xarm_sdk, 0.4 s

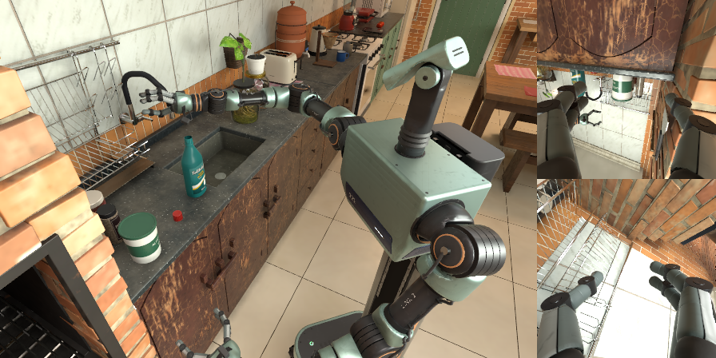R 653 -545 566, 99 6 10, -11 55 83, 64, tips 0 -41 145, 12 40 146, -12 40 146. L 603 12 125, 44 -89 -7, 90 45 0, 110, tips 0 64 146, 12 -63 147, -12 -63 147. Camera 564 518 1025, -24 -76 -61, -96 29 1
right.set_servo_cartesian([652.8, -545.2, 566.5, 83.4, 33.6, 89.7])
right.set_gripper_position(431)
right.move_thumb(0.0, -41.1, 145.2)
right.move_index(11.5, 39.9, 146.3)
right.move_middle(-11.5, 39.9, 146.3)
left.set_servo_cartesian([603.3, 12.3, 125.0, -179.9, 85.8, 116.6])
left.set_gripper_position(742)
left.move_thumb(0.0, 64.3, 145.6)
left.move_index(11.5, -62.9, 146.8)
left.move_middle(-11.5, -62.9, 146.8)

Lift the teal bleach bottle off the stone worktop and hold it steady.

right.set_servo_cartesian([644.3, -549.6, 568.7, 84.2, -1.4, 78.2])
right.set_gripper_position(434)
right.move_thumb(0.0, -41.5, 144.9)
right.move_index(11.5, 40.2, 146.3)
right.move_middle(-11.5, 40.2, 146.3)
left.set_servo_cartesian([603.2, 12.3, 125.2, -180.3, 85.8, 116.2])
left.move_thumb(0.0, 64.1, 146.1)
left.move_index(11.5, -63.3, 146.8)
left.move_middle(-11.5, -63.3, 146.8)
